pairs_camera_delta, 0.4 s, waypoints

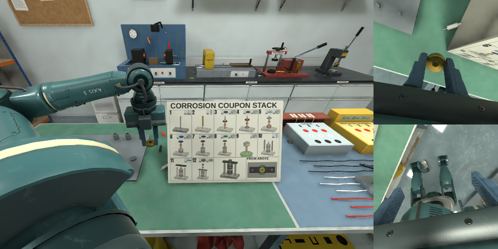R 292 11 74, 0 83 56, 72 39 -57, 110. L -120 55 497, -1 83 55, 99 -7 13, 29. Base. Head 44 34. Camera 500, 0 -83 -56

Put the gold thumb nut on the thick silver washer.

R: position x=+0 y=+0 z=+0 | L: position x=+90 y=+9 z=-30 rotation rx=-5.5 ry=-7.5 rz=-6.5 grip=-9 | base forward=+0 left=+0 turn_left=+0.0
